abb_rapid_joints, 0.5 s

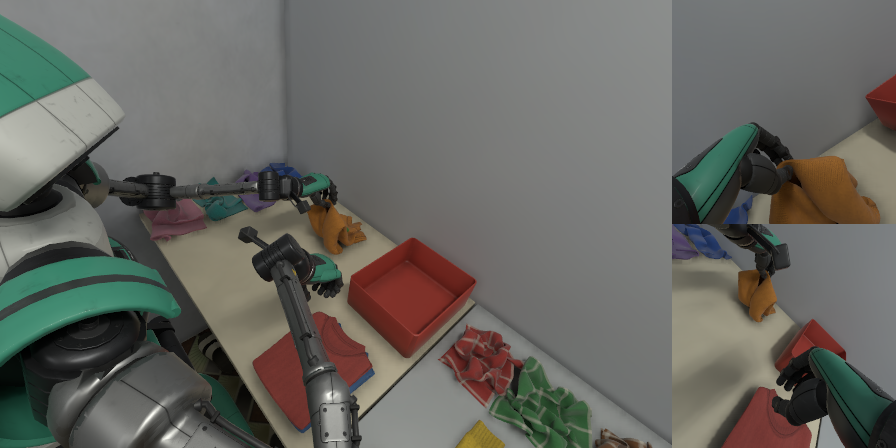R joints 80 73 -78 144 50 -74 65, 402 -161 147, 0 0 -100, 99 16 0, 15, tips 15 32 124, 21 62 125, 4 62 125, -12 63 122, -28 64 109. L joints 54 26 -54 102 -2 -69 58, 638 57 156, 49 -1 -87, -87 1 -49, 0, tips 15 -43 123, 22 -58 126, 4 -57 126, -12 -51 121, -28 -53 109. Torso joints 229. Base. Camera 110 -499 707, 55 54 -63, 74 -67 8
T_ROB_R: MoveAbsJ [80.3,72.8,-77.6,143.5,50.0,-73.8,65.2], vmax, fine, tool0;
T_ROB_R: g_MoveTo 15.3;
T_ROB_R: Set_thumb [15.0,31.9,124.2];
T_ROB_R: Set_index [20.9,62.3,125.3];
T_ROB_R: Set_middle [4.0,61.9,125.0];
T_ROB_R: Set_ring [-12.4,63.0,122.0];
T_ROB_R: Set_little [-27.5,64.1,109.3];
T_ROB_L: MoveAbsJ [54.3,26.3,-53.7,102.2,-1.8,-69.0,58.4], vmax, fine, tool0;
T_ROB_L: g_MoveTo 0.0;
T_ROB_L: Set_thumb [15.4,-42.9,122.8];
T_ROB_L: Set_index [21.9,-57.9,126.0];
T_ROB_L: Set_middle [4.3,-57.4,125.6];
T_ROB_L: Set_ring [-12.5,-50.8,121.5];
T_ROB_L: Set_little [-27.6,-52.7,109.5];
Set_torso [229.3];
Set_base [0.0,0.0,0.0];

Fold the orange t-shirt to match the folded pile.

T_ROB_R: g_MoveTo 15.4;
T_ROB_R: Set_thumb [15.0,31.6,124.3];
T_ROB_R: Set_index [20.9,62.4,125.3];
T_ROB_R: Set_middle [4.0,62.0,125.0];
T_ROB_R: Set_ring [-12.3,63.0,122.0];
T_ROB_R: Set_little [-27.5,64.3,109.3];
T_ROB_L: MoveAbsJ [47.4,29.6,-55.5,109.6,-8.4,-70.0,62.5], vmax, fine, tool0;
T_ROB_L: g_MoveTo 0.6;
T_ROB_L: Set_thumb [17.7,-57.0,116.7];
T_ROB_L: Set_index [20.4,-44.5,120.9];
T_ROB_L: Set_middle [4.1,-51.3,123.2];
T_ROB_L: Set_ring [-12.5,-50.7,121.5];
T_ROB_L: Set_little [-27.5,-52.6,109.5];
Set_base [0.0,-0.2,0.0];
